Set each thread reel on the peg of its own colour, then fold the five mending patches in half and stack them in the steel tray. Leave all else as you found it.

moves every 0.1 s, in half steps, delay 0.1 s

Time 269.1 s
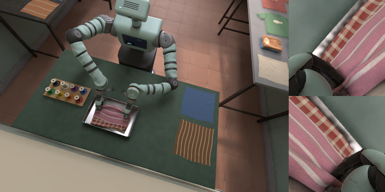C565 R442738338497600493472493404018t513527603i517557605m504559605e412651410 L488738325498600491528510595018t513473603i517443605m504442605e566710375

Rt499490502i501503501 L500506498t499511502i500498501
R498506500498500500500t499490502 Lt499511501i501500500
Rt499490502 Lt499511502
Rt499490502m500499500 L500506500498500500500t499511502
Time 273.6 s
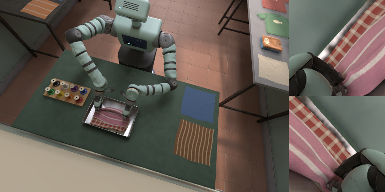C565 R441735334497599490471490405000t515537602i517549605m505547605e412650411 L487734321497599489528511595000t514464602i518453605m507456603e564708374

R500480500498500500500 L498480498
R500484500m499487493 L500484500
R500488502498500500500 L500488500
R502490502 L500490500
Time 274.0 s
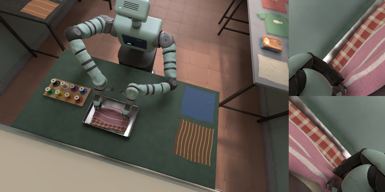C565 R441731334497599489472489405000t515537602i518549605m506547605e412647412 L487731321497599488528512595000t514464602i518453605m507456603e564706373

hold
hold
hold
R500492502 L498492500498500500500
R498488498498500502500 L498486498
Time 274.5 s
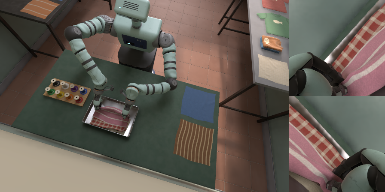C565 R441730334497599488472488405000t515537602i518549605m506547605e412647412 L486730320497599488528512595000t514464602i518453605m507456603e563706373

R497484496 L500484498
R499482496498500500500 L499482496498500502500
R499480494 L497478494
R497478492498500500500 L497476492498500500500
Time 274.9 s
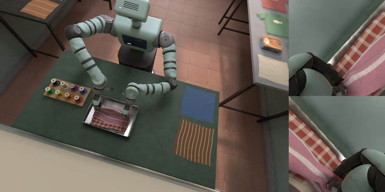C565 R441727333496599487472487405000t515537602i518549605m506547605e413645412 L486727319496599487528514595000t514464602i518453605m507456603e563705373

R497474490 L497474490
R496470488496500501500 L496470486498500500500
R496466484 L496468484496500501500
R495466481496500503500 L495466483
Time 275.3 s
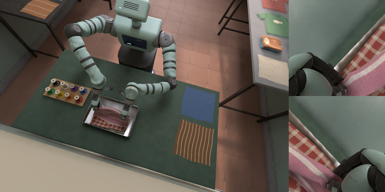C565 R440722330496599486472485405000t515537602i518549605m506547605e413644413 L485722316496599486528515595000t514464602i518453605m507456603e561702371

R495466479 L493466481496500503500
R494468477496500501500 L492466477
R494472475 L492472475496500501500
R494478475496500501500 L492476475496500501500
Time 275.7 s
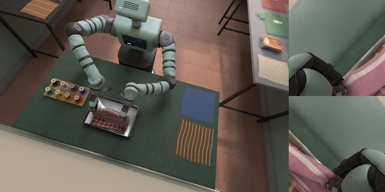C565 R439715325495598484472483406000t515537602i518549605m506547605e414643413 L484715311495599484528517594000t514464602i518453605m507456603e558698370

R492482475 L494482475496498501500
R492484475496502501500 L494484475496500501500
R494488477496502501500 L494488477496500501500
R495490479496500503500 L495490481496500503500
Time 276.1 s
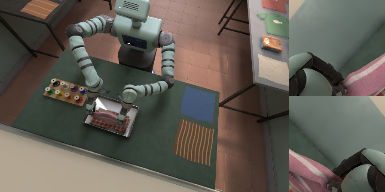C565 R437711318494598482472481406000t515537602i518549605m506547605e416644412 L482711305494598482528519594000t514464602i518453605m507456603e554695369

R493492483 L496492484496500503500
R496494486496500501500 L496494486
R498496488 L496494488
R497496490 L497494490498500500500
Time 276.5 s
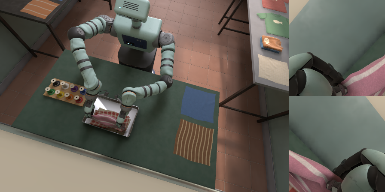C565 R436710313493598480472479407000t515537602i518549605m506547605e417646410 L481710300493598480528521594000t514464602i518453605m507456603e551693369

R497496496498500500500 L499496494
hold
hold
hold
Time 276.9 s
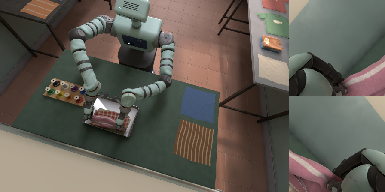C565 R436710312493597479472478407000t515537602i518549605m506547605e418647409 L480710298493598479528522593000t514464602i518453605m507456603e550692369

R500496502
hold
hold
hold
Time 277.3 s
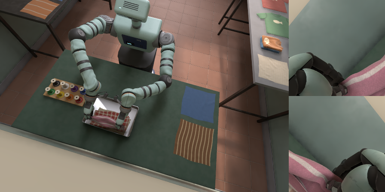C565 R436710311493597479472478407000t515537602i518549605m506547605e418648409 L480710298493598479528522593000t514464602i518453605m507456603e550692369

R501490504502500500500 L501490504
R501484504 L501482504502500500500
R501476506502500500500 L501476506504500497500
R501472506504500497500 L501472508504500497500
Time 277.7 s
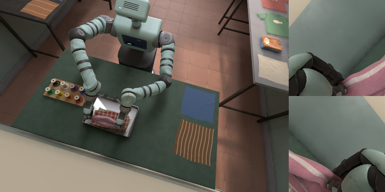C565 R436708312493598480472479406000t515537602i518549605m506547605e418647409 L480708298493598480528521594000t514464602i518453605m507456603e549691369

R501468508506500497500 L502468510506500499500
R502468512508500497500 L504468512508500497500
R504468516510498498500 L504468516508500497500
R505470517510500498500 L505470519508500497500
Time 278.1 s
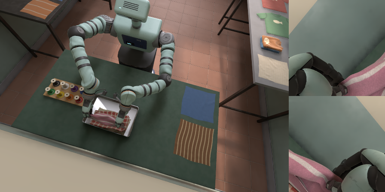C565 R436702313495599484471483406000t515537602i518549605m506547605e418645411 L481702300495599484528517594000t514464602i518453605m507456603e548687369

R505476521508500497500 L505474521508500497500
R505480521508500497500 L505480521508500499500
R505484519506500499500 L505484517506500499500
R504488516504500499500 L504488514506500497500
